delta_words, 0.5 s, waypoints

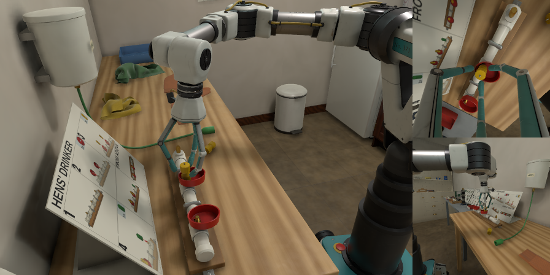R -84 476 624, -14 99 -9, 98 15 15, 42, tips 0 -28 199, 24 13 199, -24 14 200. Base. Camera 587, -3 53 85, 100 6 0

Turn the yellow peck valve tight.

R left 1 up 1 tipaway 9 ccw 69 tipleft 2 open 1i500500500m500500500 B500500500
